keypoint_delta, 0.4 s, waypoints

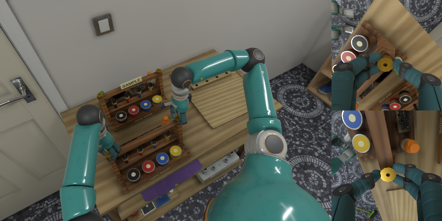R 47 742 536, 0 100 1, -37 -1 93, 18, tips 0 -18 145, 12 18 146, -12 17 146. L -221 744 376, 1 100 0, -94 1 35, 18, tips 0 18 145, 12 -18 147, -12 -17 146. Base. Camera 924, -1 79 61, 100 1 0

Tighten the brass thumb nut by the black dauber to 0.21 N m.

R498500501474500516528500484t500511495i500492497m500491497 L500500501530500508472500490t500492497i500506498m500506498 B500500500
